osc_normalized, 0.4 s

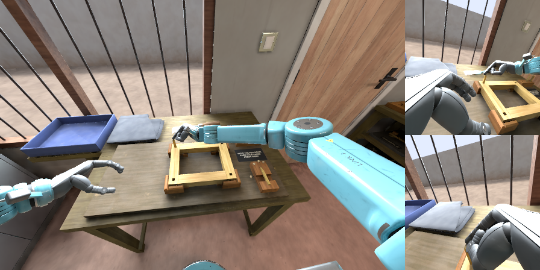R 625 50 122, 5 78 -63, 100 -5 1, 0, tips 21 44 80, 16 55 126, 6 44 74. L 407 230 180, -4 -82 -58, -100 5 0, 56, tips 15 -11 124, 21 -82 126, 4 -82 126. Base. Head -9 43. Camera 148 -12 575, 72 -11 -68, -15 -99 0

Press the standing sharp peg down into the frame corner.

[-0.002, -0.006, 0.044, -0.018, 0.016, -0.006, 1.00, 0.000, 0.000, 0.000, 0.009, -0.029, -0.008, 0.000, 0.000, 0.000, 0.000, 0.000, 0.000, 0.000, 0.000, 0.000, -0.17, 0.000, 0.000, 0.000, 0.000, 0.000, 0.000, 0.000, 0.000, 0.000, 0.000, 0.000, 0.000, 0.000, 0.000]
